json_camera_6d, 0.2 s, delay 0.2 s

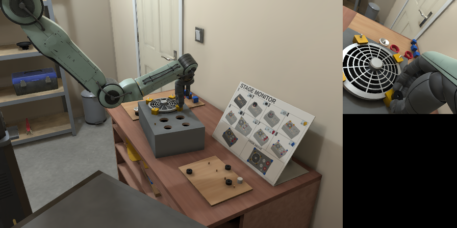R 45 -55 1423, 1 90 44, -4 -44 90, 16, tips 20 39 148, 30 76 149, 8 73 150, -13 49 78. Base. Camera 747, -2 -90 -45
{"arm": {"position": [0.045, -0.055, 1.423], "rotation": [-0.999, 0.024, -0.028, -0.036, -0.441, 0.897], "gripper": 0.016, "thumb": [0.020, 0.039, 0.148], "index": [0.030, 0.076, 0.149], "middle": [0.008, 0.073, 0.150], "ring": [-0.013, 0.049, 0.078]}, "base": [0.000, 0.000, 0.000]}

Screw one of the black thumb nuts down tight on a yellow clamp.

{"arm": {"position": [0.045, -0.055, 1.424], "rotation": [-0.926, -0.159, 0.344, 0.378, -0.418, 0.826], "gripper": 0.000, "thumb": [0.022, 0.066, 0.138], "index": [0.029, 0.064, 0.146], "middle": [0.007, 0.059, 0.143], "ring": [-0.013, 0.049, 0.072]}, "base": [0.000, 0.000, 0.000]}
